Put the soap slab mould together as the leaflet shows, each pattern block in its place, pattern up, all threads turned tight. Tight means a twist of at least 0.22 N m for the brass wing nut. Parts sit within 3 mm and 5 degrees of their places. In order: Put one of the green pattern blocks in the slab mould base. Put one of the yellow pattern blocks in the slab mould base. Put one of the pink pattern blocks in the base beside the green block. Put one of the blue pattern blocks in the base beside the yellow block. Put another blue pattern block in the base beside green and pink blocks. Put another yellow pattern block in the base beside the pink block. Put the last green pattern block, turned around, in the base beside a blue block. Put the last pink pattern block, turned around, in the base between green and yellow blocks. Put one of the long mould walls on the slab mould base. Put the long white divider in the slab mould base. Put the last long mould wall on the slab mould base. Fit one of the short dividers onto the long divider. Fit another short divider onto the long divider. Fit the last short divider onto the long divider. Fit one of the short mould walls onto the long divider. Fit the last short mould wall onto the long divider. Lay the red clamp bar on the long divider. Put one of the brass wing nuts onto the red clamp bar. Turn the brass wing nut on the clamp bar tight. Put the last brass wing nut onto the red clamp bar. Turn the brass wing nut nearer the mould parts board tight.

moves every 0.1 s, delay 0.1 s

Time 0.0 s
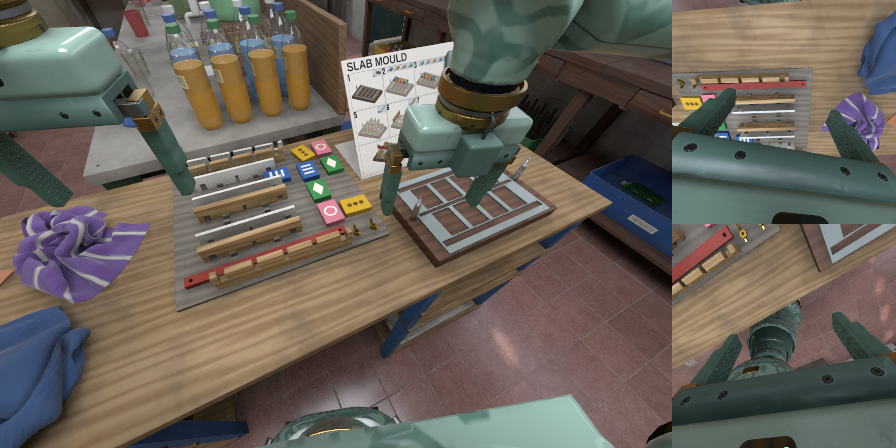C551 R532563309500600500599500514110e603517301 L447547298500600499401500486110e385501263 E492551

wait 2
L497501501500501498500
L493503502500503496500
L487506504500506494500
R500499499 L482509505500507492500
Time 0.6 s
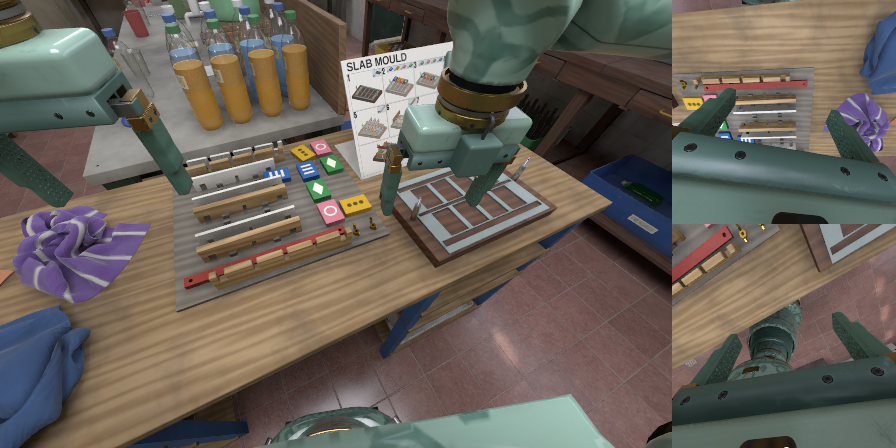C551 R532563310500600500599500514110e603517301 L445548299504600499401504489110e381506261 E492551

L476512506501508491500
L470515505502509490500
L463519503503510489500
L457523500505510490500
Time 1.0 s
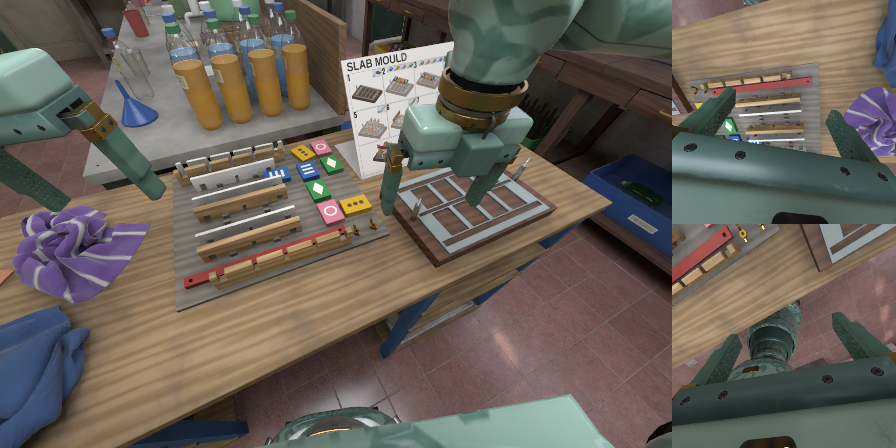C551 R532563309500600500599500514110e604517301 L434554301519598499402519502110e370520252 E492551

L450526496506509491500
L445529490507508494500
L440531482507507497500
L437532474507507500500
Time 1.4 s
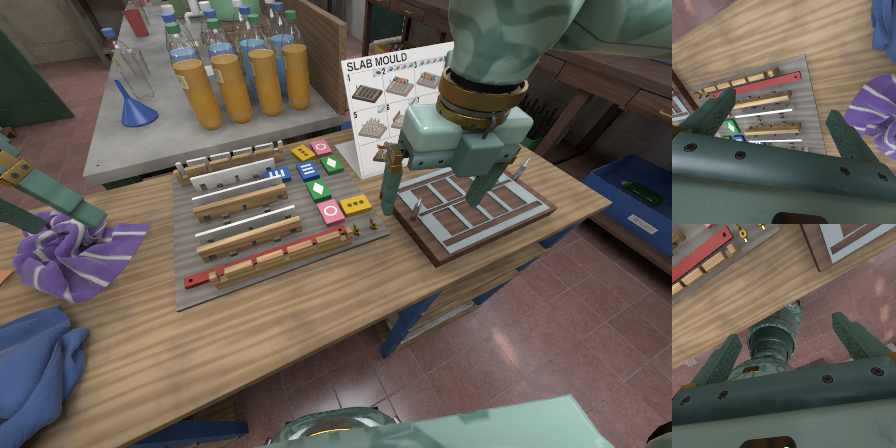C551 R532563309500600500599500514110e604517301 L412566298531595505406530517110e363533229 E492551

L436531465506507503500
L437527457505507507500
L440522450503507509500e513497439
L445517445501507511500e517486443
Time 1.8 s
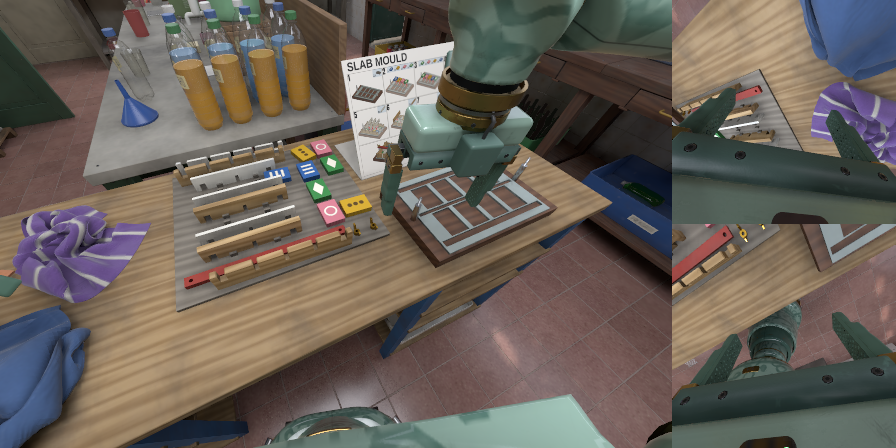C551 R532563309500600500599500514110e604517301 L384578282527596510407523529110e366538201 E492551

L450510443499507512500e520481449
L456504445498507512500e522481456
L463499449496507512500e521480465
L471495455495507511500e519481473
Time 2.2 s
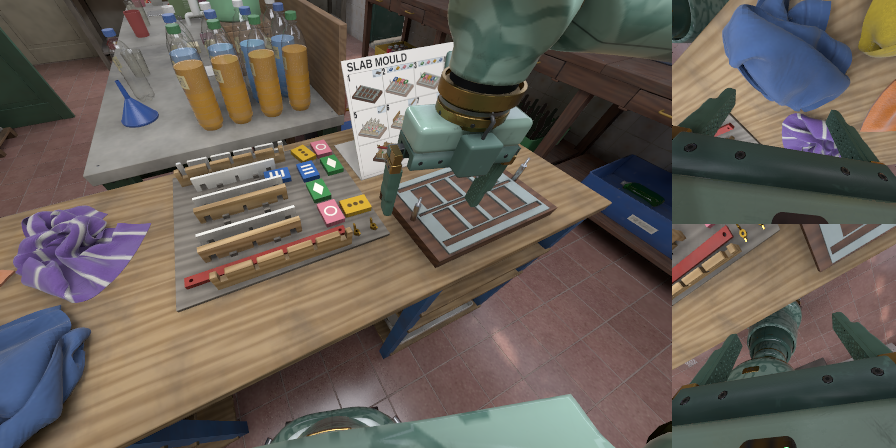C551 R532563310500600500599500514110e604517301 L363582258512599507408508538110e375529182 E492551

L478494463495506508500e516482481
L484494473496504506500e513486486
L490496483497502504500e508491492
L496498492499501502500
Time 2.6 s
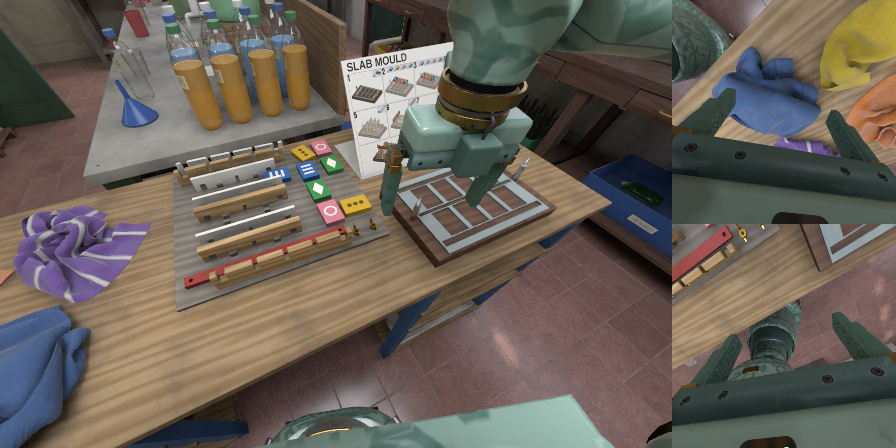C551 R532563309500600500599500514110e604517301 L354580243501600501411500545110e381523175 E492551

hold
hold
hold
hold
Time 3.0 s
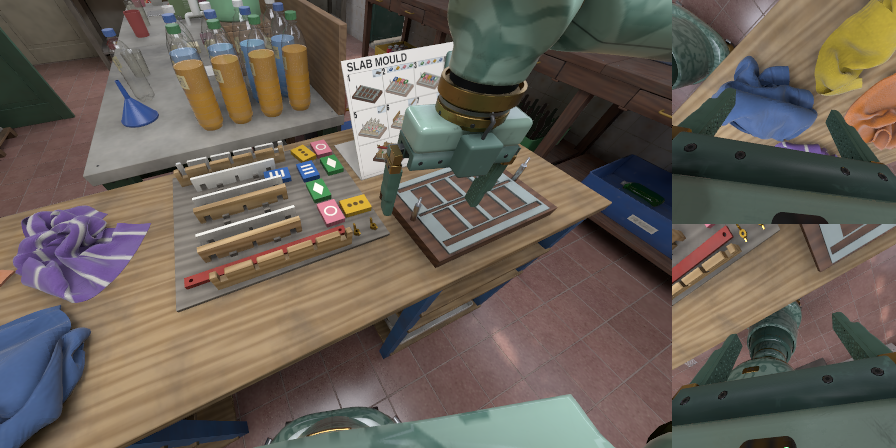C551 R532563310500600500599500514110e604517301 L353580242500600500411500546110e381523175 E492551

hold
R500500499
R499500497499501501500
R497500495497501503500
R496501493495502504500e504502498
R495501491494503505500e503502498
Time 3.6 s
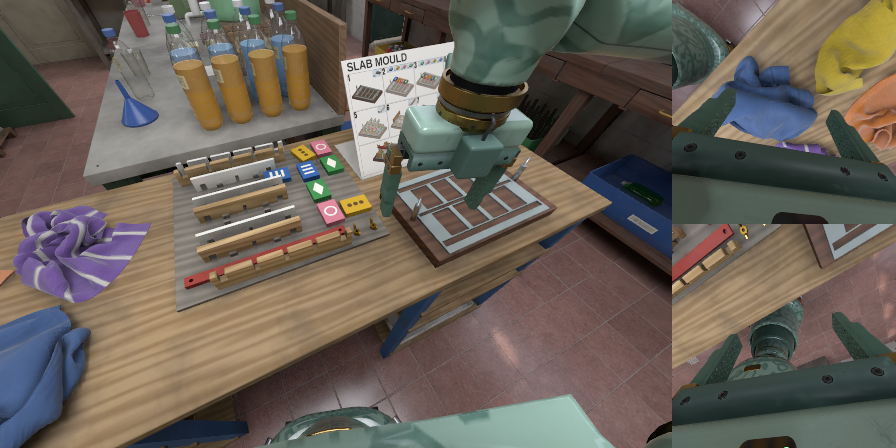C551 R532563308497600497599503513110e604518301 L353580242500600500411500546110e381523175 E492551

R494501489493503506500e505505498
R493500486491504507500e507506498
R491498484489505508500e508505497
R489497482487507510500e509508496
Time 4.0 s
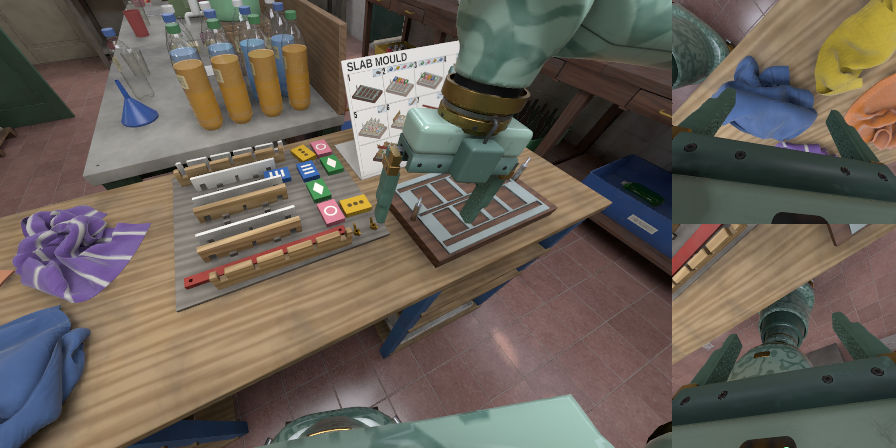C551 R529564303488598486599513506110e607520300 L353580242500600500411500546110e381523175 E492551

R487495480485508511500e510507495
R486492479483509512500e509509495
R485488479482511512500e509510495
R484484480480513513500e511510493
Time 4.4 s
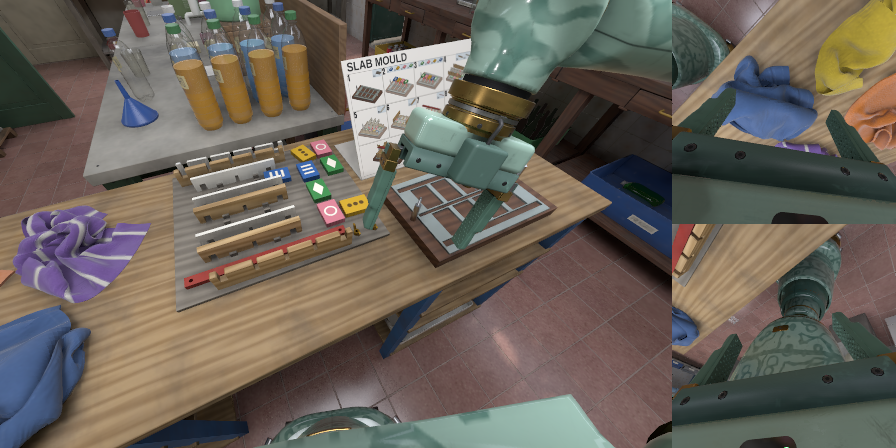C551 R523561294469589467595529489110e610524298 L353580242500600500411500546110e381524175 E492551

R482479482477514514500e513511492 L500499500
R482473484475516514500e512509491
R482468488473518514500e513511490
R483464493470520514500e513513489
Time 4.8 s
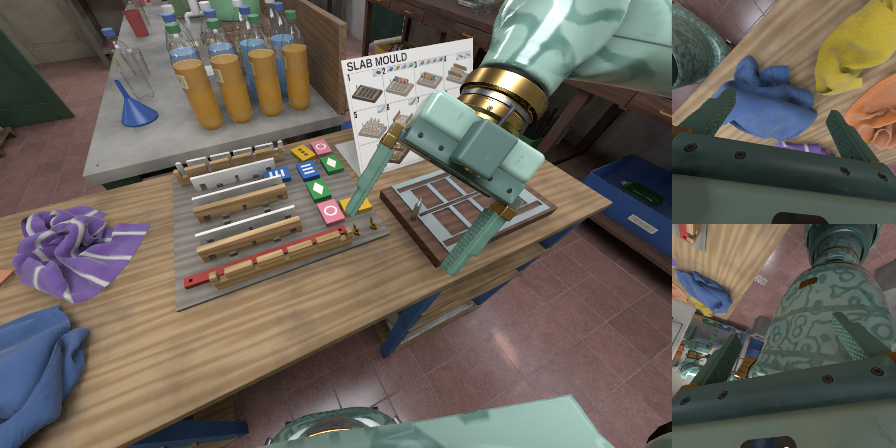C551 R515551287444566450582537457110e615528294 L353579242500600500411500546110e381523175 E492551

R484460500467521514500e514513488
R487457509465522514500e513511487
R490456518463523513500e513509486
R495456527460524512500
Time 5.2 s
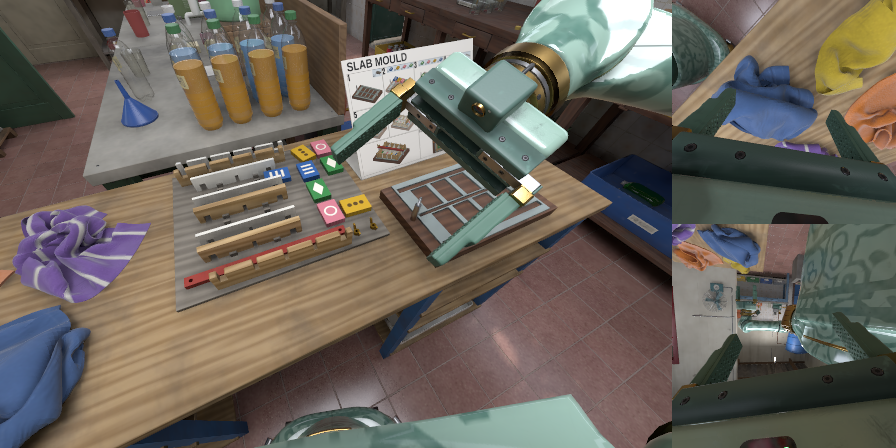C551 R509534288418526449556519419110e621532289 L353580242500600500411500546110e381523175 E492551

R500459537457524511500
R506465546455525511500
R512473553453525510500
R519482558451524510500e512505481
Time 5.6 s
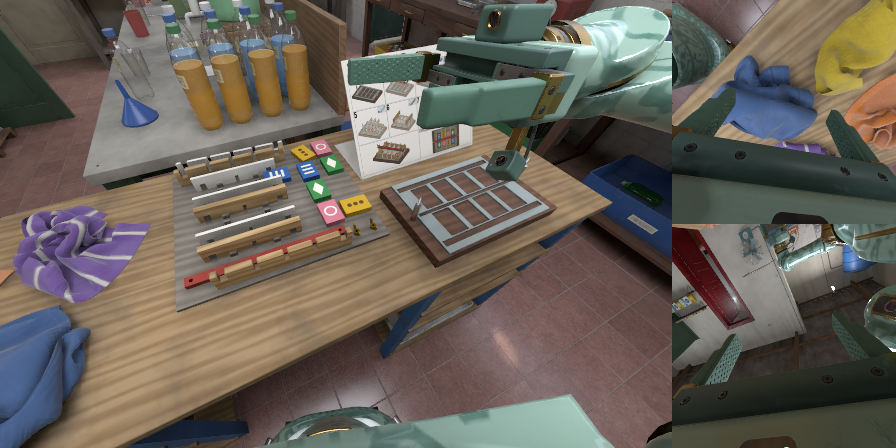C551 R509517305403487479524467409110e626537282 L353580242500600500411500546110e381523175 E492551

R525494561450523510500
R531507561449523510500
R537519559447523509500
R541531554446523509500
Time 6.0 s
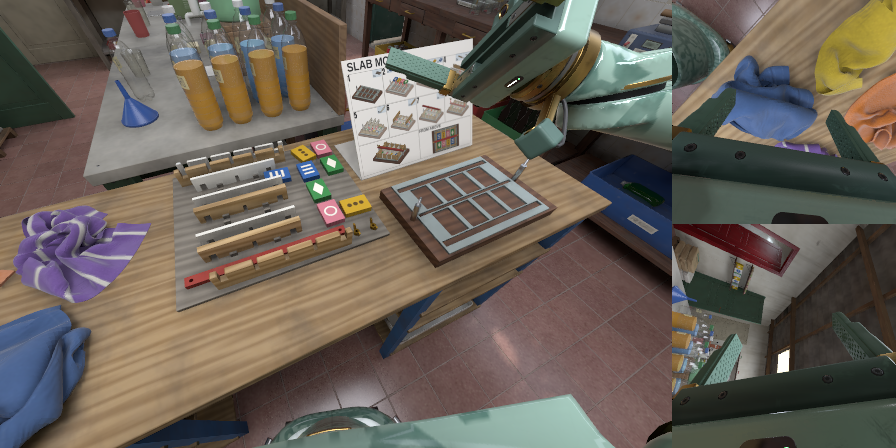C551 R520517331407476528508413452110e631539274 L353580242500600500411500546110e381523175 E492551

R545541548447523509500
R549550541447524507500
R554554532449525505500
R556554520453524503500
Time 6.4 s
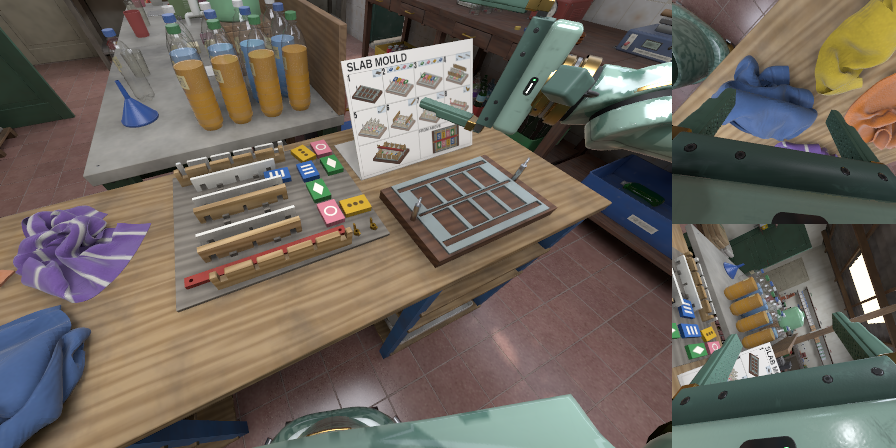C551 R540535351425505566515404525110e635539265 L353580243500600500411500546110e381523175 E492551

R555550509458523500500
R553543500463522497500
R551535493467520496500
R549529488469518495500
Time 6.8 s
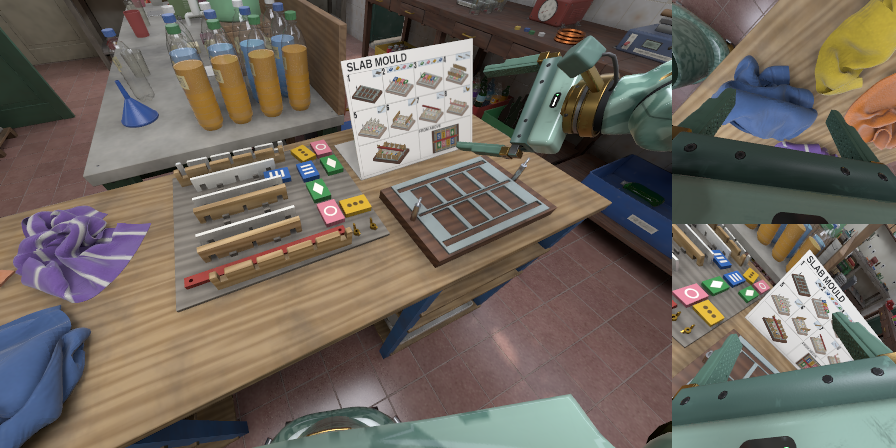C551 R563556354449549571532434568110e636537259 L353580243500600500411500546110e381523175 E492551

R547523482472517494500
R544518477474515494500
R541514474476513494500
R538510472477512494500
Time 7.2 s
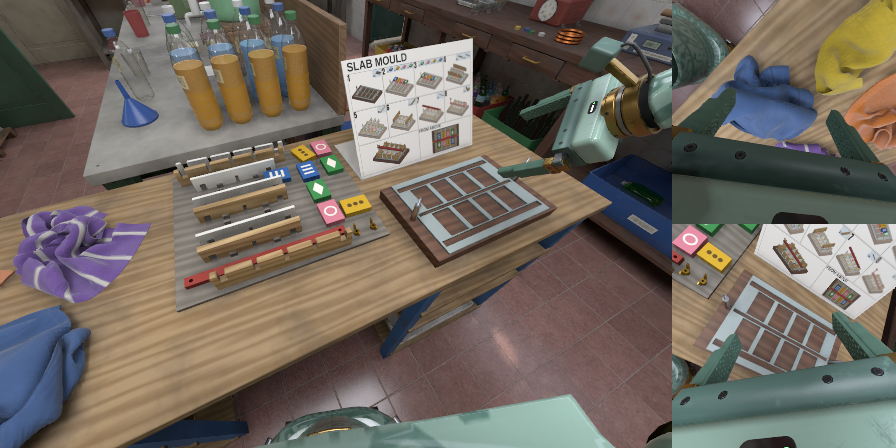C551 R582566346468578554546462581110e637536255 L353580243500600500411500546110e381523175 E492551

R536506471479510495500
R533502470481508495500
R530499471483507494500
R529497473485506494500
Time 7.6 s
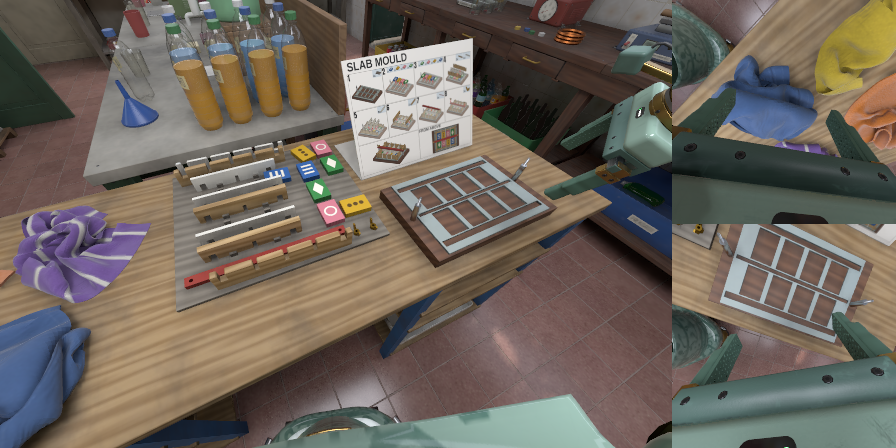C551 R597568333481593532555483582110e638536252 L353580243500600500411500546110e381523175 E492551

R527496475487504494500
R525495476488503495500
R522494479490503495500
R521494482491502495500
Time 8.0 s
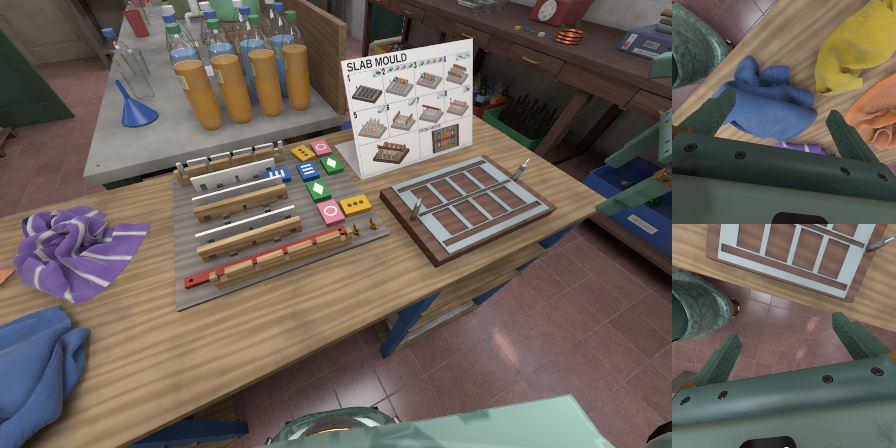C551 R608567322489598515559494580110e638535249 L353580243500600500411500546110e381523175 E492551

R519493484492501495500
R517494486494501496500
R515494488495501497500
R513495490496500497500
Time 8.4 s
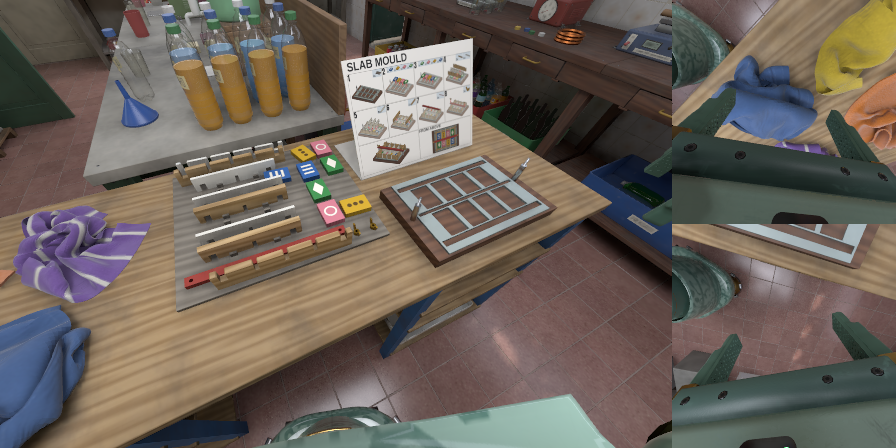C551 R616564315496600505561499580110e638534248 L353580243500600500411500546110e381523175 E492551

R511496492497500497500
R508497494498500498500
R506497496499500499500
R504498497499500499500
